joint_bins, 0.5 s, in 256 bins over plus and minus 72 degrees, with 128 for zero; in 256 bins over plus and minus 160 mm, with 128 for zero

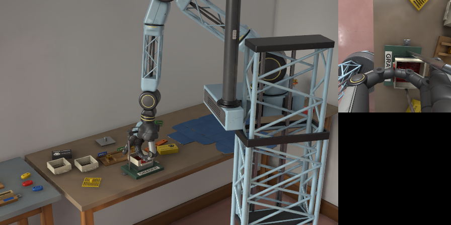R joints -65 50 6 127 1 -3 42, 212 486 69, -3 13 -99, 90 43 3, 0, tips 0 -12 158, 30 102 174, 0 8 160, -30 95 177. Torso joints 629. Base. Camera -1707 789 1078, 90 -20 -38, -21 -98 0

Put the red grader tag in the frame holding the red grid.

128 128 128 128 128 128 128 0 128 124 130 128 125 131 128 133 131 128 128 128 128 128 128 128
